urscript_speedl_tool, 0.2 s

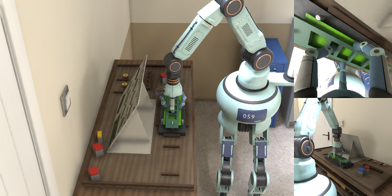R 92 1095 1519, 1 100 2, 9 -2 100, 52, tips 0 -27 144, 33 18 145, -33 18 146. Base. Camera 1165, -2 56 83, 100 3 0

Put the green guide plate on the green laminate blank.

speedl(in_tool([0.000, 0.000, 0.020, 0.00, 0.00, 0.00]), a=5)
rq_move(188)
set_thumb([0.000, 0.000, 0.000])
set_index([0.000, 0.000, 0.000])
set_middle([0.000, 0.000, 0.000])
set_base([0.000, 0.000, 0.00])
